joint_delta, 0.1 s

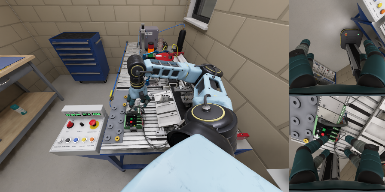R joints 61 75 -52 132 -89 103 -14, 355 -270 173, -1 0 -100, -36 -93 1, 35, tips 18 -26 131, 19 26 131, -19 25 131, -19 -26 131. L joints 115 73 -86 116 -70 111 -43, 379 301 304, 0 0 -100, 0 -100 0, 112, tips 19 66 131, 19 -66 131, -19 -66 131, -19 66 131. Torso joints 751. Base. Head -46 46. Camera 109 -58 572, 48 -50 -72, -72 -70 0

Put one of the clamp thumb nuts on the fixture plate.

R518356458514458534607501i500500500m500500500r500500500 L499501500500500499500500
